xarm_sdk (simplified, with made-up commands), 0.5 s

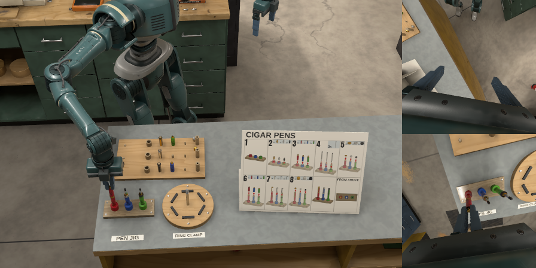R 371 -645 148, 2 -2 -100, 79 62 0, 7. L 478 152 374, 0 0 -100, 0 100 0, 110. Base. Camera 1190 -1234 1441, -40 54 -74, 81 58 -1
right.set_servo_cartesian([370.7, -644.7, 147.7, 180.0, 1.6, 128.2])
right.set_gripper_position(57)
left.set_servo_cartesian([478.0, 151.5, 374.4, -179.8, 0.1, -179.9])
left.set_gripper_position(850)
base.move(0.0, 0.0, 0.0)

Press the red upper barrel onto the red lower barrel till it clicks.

right.set_servo_cartesian([371.2, -647.3, 149.0, 180.4, 3.6, 128.3])
right.set_gripper_position(158)
left.set_servo_cartesian([479.2, 149.1, 374.9, -179.9, 0.0, -179.9])
base.move(0.0, -0.1, 0.0)
